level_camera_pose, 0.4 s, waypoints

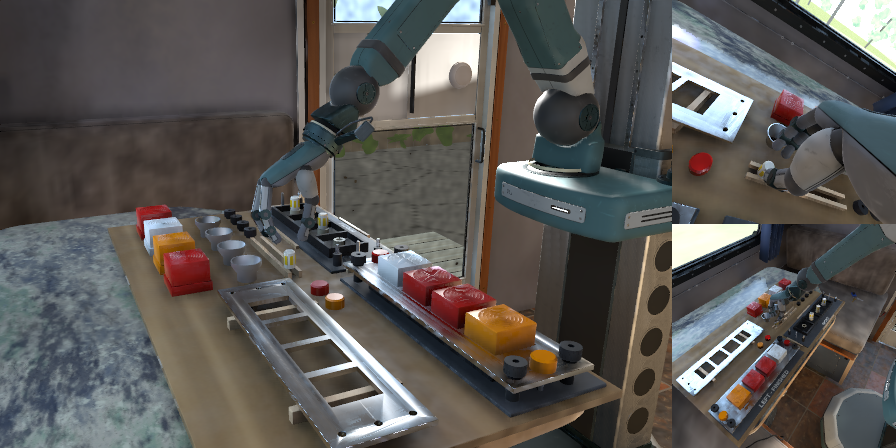R -70 288 874, 5 98 -19, -98 1 -21, 24, tips 15 27 124, 24 66 125, 7 66 126. Base. Camera 681, 0 30 95, 100 0 0
R483572468505598481402501479024t500500500i500500500m500500500 B500500500

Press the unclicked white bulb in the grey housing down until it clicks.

R483574468504598480402500479024
